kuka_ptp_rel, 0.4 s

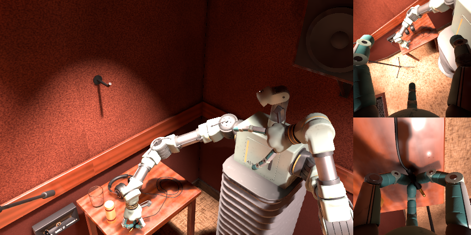R joints 56 46 -71 70 -136 90 129, 535 -388 16, 1 1 -100, 70 72 1, 11, tips 0 -11 131, 15 8 132, -10 5 131. L joints 106 31 -30 105 -93 117 -117, 313 68 683, 1 -78 -62, -100 0 -1, 142, tips 0 82 147, 71 -41 147, -71 -41 147. Torso joints 374. Camera 1081 485 1333, -58 -60 -55, -72 70 0

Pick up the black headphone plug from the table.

R: PTP_REL {A1 1.76, A2 1.88, A3 -5.37, A4 6.84, A5 1.88, A6 -1.75, A7 -23.55}
R: GRIP(0.0)
